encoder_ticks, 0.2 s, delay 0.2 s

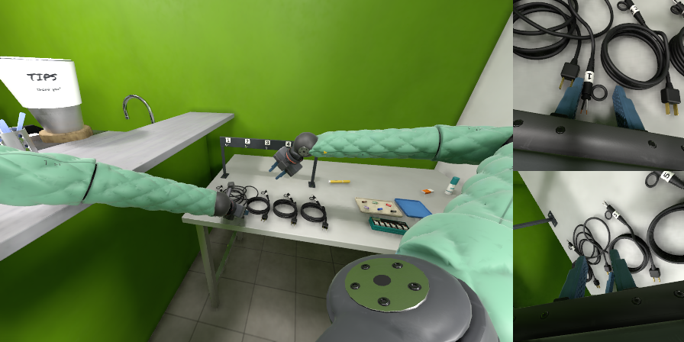R joints 55 110 -59 128 -100 45 110, 569 -629 170, 63 1 -77, -76 -15 -63, 33. L joints 107 -13 -121 93 47 -22 -106, 627 -478 16, 25 -69 -68, -95 -31 -3, 43. Torso joints 573. Camera 124 -73 542, 63 -63 -45, -70 -71 0
2672,3302,1382,3502,910,2559,3300,33,3264,1904,670,3107,2583,1802,843,43,573

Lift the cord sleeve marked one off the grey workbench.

2672,3301,1381,3502,911,2556,3300,33,3266,1904,670,3109,2586,1803,843,0,573
